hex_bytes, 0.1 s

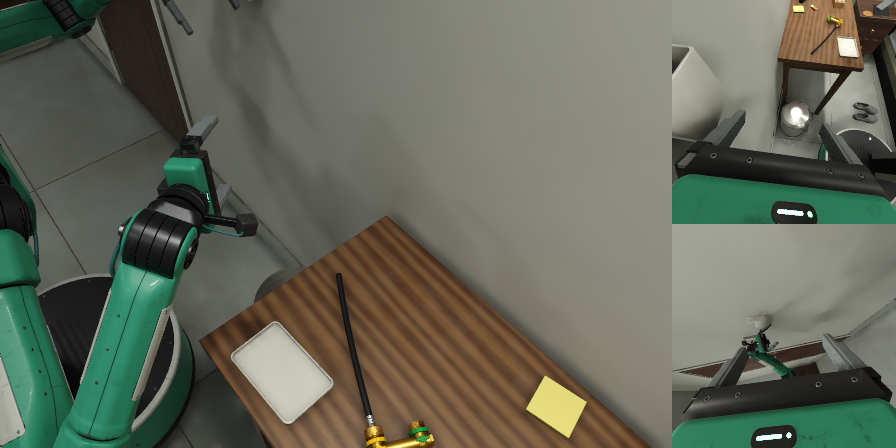R -186 559 576, 15 24 96, 4 97 -25, 110. L -269 586 1039, 54 67 -51, -75 11 -65, 110. Camera 891, 0 78 62, 100 0 0

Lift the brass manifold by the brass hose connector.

88278C81992F7EEA56000800800800800800800000
